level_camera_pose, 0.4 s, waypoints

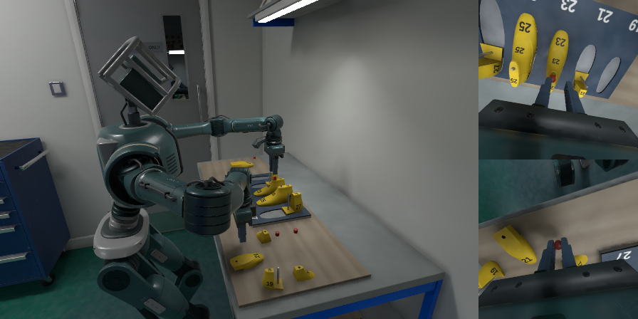R -10 533 713, 0 100 0, -18 0 98, 13. L 133 453 1059, 1 100 0, -24 0 97, 26. Base. Camera 579, -1 35 94, 100 4 0
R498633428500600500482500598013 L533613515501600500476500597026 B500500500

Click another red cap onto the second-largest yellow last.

R512624452500600500481500598000 L521615542501600500476500597067 B499500500
